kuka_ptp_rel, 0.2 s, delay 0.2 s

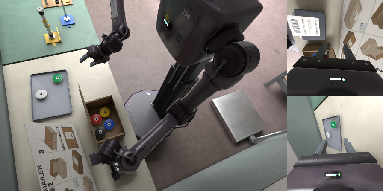R joints 32 58 -94 119 43 -72 -25, 423 -233 988, 64 -25 -72, -70 18 -69, 56. L joints 17 4 16 80 -71 -84 -41, 537 255 967, 19 -7 -98, 98 -8 20, 56. Torso joints 930. Base. Camera 519 358 1819, -31 -32 -90, -88 45 15

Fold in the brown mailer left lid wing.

R: PTP_REL {A1 -11.48, A2 -6.39, A3 18.85, A4 -2.99, A5 -5.59, A6 -1.16, A7 -10.87}
L: PTP_REL {A1 -0.17, A2 -0.23, A3 0.16, A4 0.38, A5 -0.18, A6 -0.22, A7 0.05}
